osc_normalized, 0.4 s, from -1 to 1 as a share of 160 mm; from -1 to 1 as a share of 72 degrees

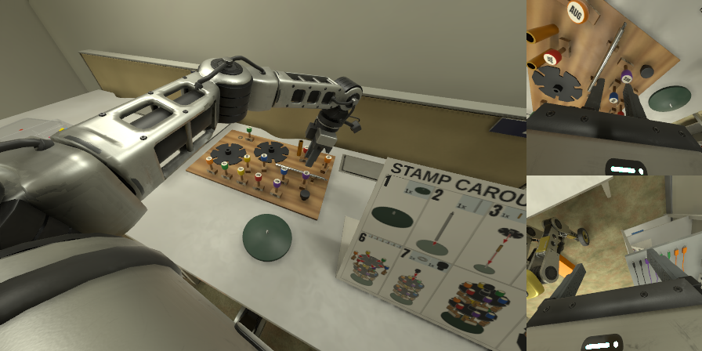R 57 -572 282, 0 0 -100, 0 -100 0, 110. L 564 146 116, -9 20 -98, -92 -40 0, 34. Base. Head 31 45. Camera 110 43 476, 61 37 -70, 52 -85 0

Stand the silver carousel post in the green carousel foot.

[0.000, 0.000, 0.000, 0.000, 0.000, 0.000, -1.00, 0.121, 0.036, -0.142, 0.020, 0.006, -0.192, 0.38, 0.000, 0.000, 0.000, 0.000, 0.000]
